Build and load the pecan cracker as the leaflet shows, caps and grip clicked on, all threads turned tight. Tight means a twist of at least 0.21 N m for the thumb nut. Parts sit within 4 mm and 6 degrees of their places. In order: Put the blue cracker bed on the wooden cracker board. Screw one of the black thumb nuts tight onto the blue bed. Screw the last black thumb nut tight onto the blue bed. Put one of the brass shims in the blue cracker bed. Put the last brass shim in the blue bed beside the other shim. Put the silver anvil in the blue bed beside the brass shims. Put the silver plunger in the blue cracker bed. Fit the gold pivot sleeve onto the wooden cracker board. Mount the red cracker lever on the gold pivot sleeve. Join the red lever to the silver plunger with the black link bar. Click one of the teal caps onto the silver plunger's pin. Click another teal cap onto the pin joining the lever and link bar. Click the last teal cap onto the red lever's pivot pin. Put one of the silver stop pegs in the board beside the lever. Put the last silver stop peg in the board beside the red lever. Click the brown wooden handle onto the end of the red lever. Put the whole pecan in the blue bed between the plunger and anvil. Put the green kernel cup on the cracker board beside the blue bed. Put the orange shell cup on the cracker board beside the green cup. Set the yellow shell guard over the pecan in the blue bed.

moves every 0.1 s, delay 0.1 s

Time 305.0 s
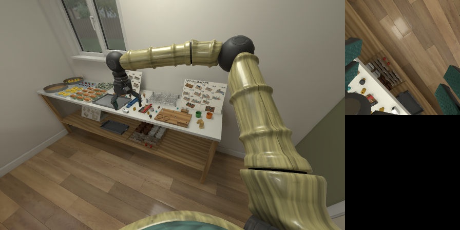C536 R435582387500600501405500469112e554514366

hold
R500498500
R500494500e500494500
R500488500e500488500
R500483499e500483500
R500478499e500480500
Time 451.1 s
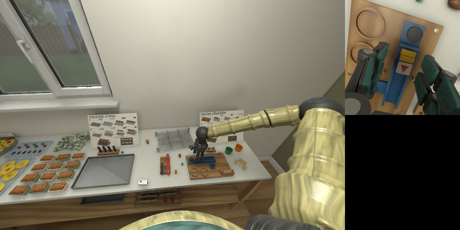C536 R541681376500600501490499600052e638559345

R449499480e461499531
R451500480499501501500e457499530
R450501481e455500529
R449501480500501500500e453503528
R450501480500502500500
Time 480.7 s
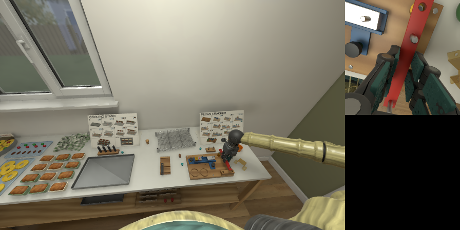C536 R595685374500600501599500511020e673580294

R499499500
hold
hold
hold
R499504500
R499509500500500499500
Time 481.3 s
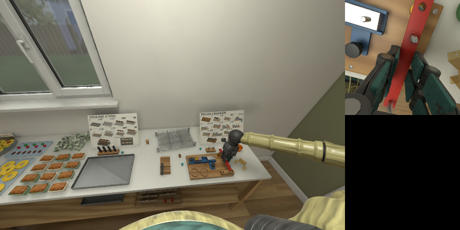C536 R595685374499600501599501511020e672580294

R499510500
R500508499
R500504499
hold
hold
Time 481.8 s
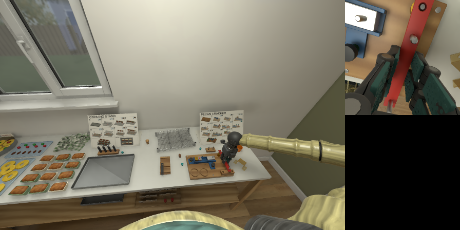C536 R594689374500600500599500511020e671579297

hold
R499506500
R499512500
R499513500
R499510500
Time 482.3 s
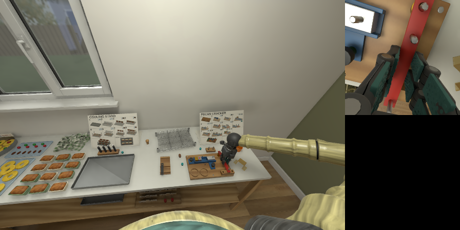C536 R594694374500600500599500510020e670578300

hold
R499500500
hold
hold
R499500500501500500510
R499500500501500500507
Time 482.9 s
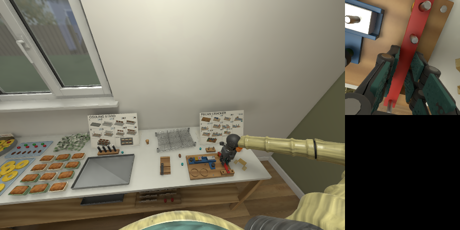C536 R594695374500600500599500510020e670578301

hold
hold
hold
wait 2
R500489499
R499478499500500500517
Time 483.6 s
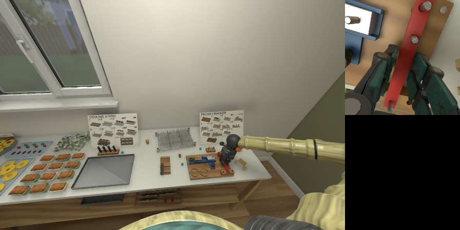C536 R594695374500600501599500510027e670578301

R495472499
R489471499
R474477499
R458484498
R449492497
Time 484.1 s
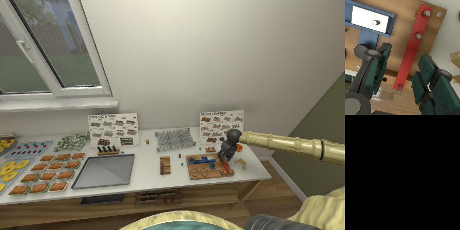C536 R586681374500600501599500510044e669577302

R446497497499500500500
R445499497e472486551
R445500496e471490548
R446501496
R445501497
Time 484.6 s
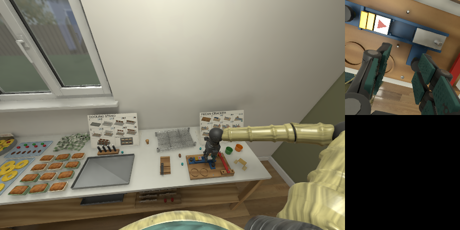C536 R557680371501600500599499510044e653568329

R445501497500501500500
R445501497
R445501496e455497542
R446501496e455500538
R447502497e455500535
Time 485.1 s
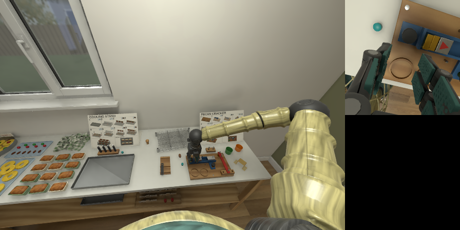C536 R527681369501600500600499509044e628565354

R446501497e452501533
R445502496
R446502496
R447505497
R448509497
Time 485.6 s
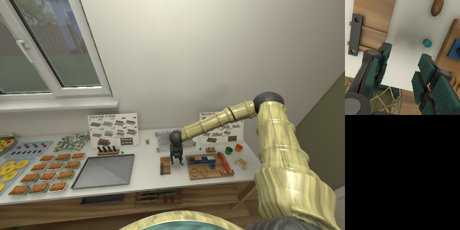C536 R501682367501600500600499509044e605565368

R453518497e453516518
R460524497500501501500e460523514
R476524498e474520508
R490520500
R499512500
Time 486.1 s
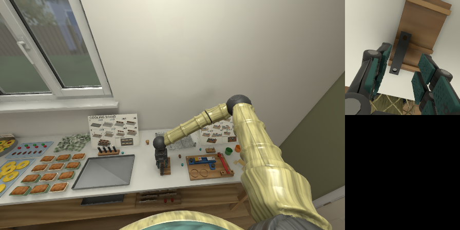C536 R478693365501600500600499509044e581575377

hold
hold
hold
hold
hold
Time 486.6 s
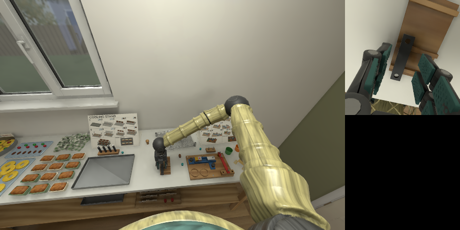C536 R477695366500600500600500509044e580576377

R501500500
R501500500
R501500500
hold
hold
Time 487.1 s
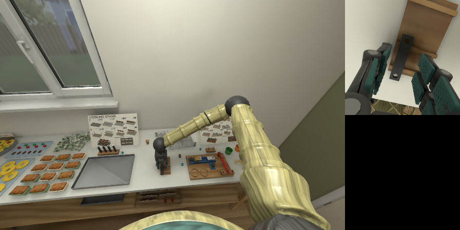C536 R478695366500600500600500509044e581576377

hold
R499510497500500500487
R498519495
R499520496
R500515498
R500509498
